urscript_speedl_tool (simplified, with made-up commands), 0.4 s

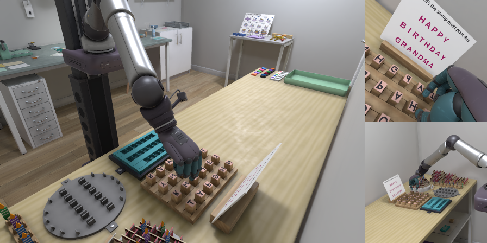R 18 416 432, 0 100 0, 78 0 -62, 13, tips 15 27 125, 15 67 126, 6 43 74, -10 40 66, -21 39 59. Camera 503, 1 51 86, 100 -2 0

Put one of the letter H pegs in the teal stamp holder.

speedl(in_tool([0.000, 0.001, 0.081, -0.01, 0.01, 0.01]), a=5)
rq_move(220)
set_thumb([0.000, 0.000, 0.000])
set_index([0.000, 0.000, 0.000])
set_middle([0.000, 0.000, 0.000])
set_ring([0.000, 0.000, 0.000])
set_little([0.000, 0.000, 0.000])
